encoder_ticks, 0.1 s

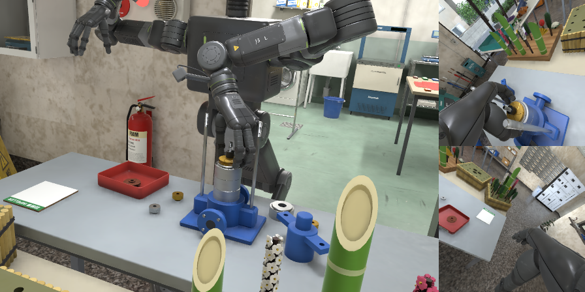R joints 115 96 -71 140 -86 91 -136, 291 -340 323, 0 0 -100, 100 0 0, 96, tips 15 -12 123, 21 106 124, 4 106 125, -13 107 122, -28 104 102. L joints 117 38 -123 112 74 -93 136, 464 248 164, 0 0 -100, -43 -90 0, 51, tips 15 -13 125, 24 -79 125, 6 -79 125, -10 -42 57, -22 -41 52. Torso joints 275. Base. Camera 1184 612 455, -83 -45 -31, -50 86 7
3358,3143,1238,3643,1070,3086,503,96,15,-12,123,21,106,124,4,106,125,-13,107,122,-28,104,102,3376,2479,653,3327,2894,985,3593,51,15,-13,125,24,-79,125,6,-79,125,-10,-42,57,-22,-41,52,275,0,0,2048

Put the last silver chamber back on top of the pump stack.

3358,3143,1238,3643,1070,3086,504,96,15,-12,123,21,106,124,4,106,125,-13,107,122,-28,104,102,3376,2480,654,3327,2894,985,3593,55,15,-12,125,24,-82,125,6,-81,125,-10,-41,62,-22,-40,57,275,0,0,2048
